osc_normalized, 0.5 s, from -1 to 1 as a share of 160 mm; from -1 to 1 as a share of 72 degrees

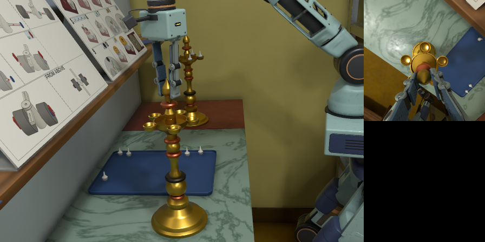R 462 370 380, 0 0 -100, 91 -41 0, 29. Base. Camera 110 1185 630, 34 -87 -36, -94 -34 -7

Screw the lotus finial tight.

[0.000, 0.000, -0.001, 0.004, 0.006, -0.796, 1.00, 0.000, 0.000, 0.000]
